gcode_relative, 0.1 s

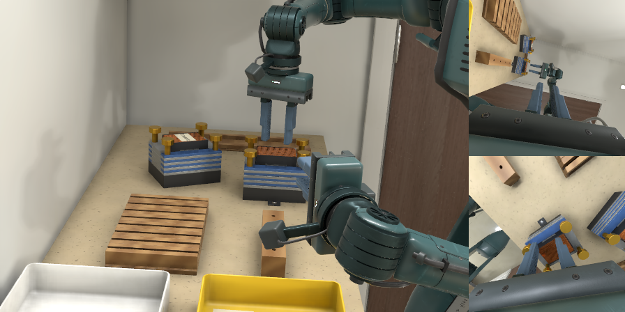R 356 -241 128, 0 0 -100, 85 -53 0, 34. L 410 212 219, 9 -100 1, 1 1 100, 17. Base. Camera 646 1118 553, -15 -94 -32, -99 14 5

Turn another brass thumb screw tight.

T1 G91 G1 X-4.2 Y0.6 Z0.0 A0.1 B0.0 C12.8 S33.6
